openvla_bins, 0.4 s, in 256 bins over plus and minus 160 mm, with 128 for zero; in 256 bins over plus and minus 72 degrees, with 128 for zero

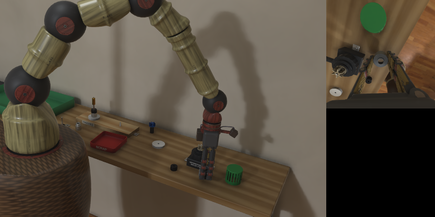R 155 227 1333, -6 91 41, -6 41 -91, 43. Camera 792, 5 -91 -41

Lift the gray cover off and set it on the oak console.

127 143 135 128 129 128 58
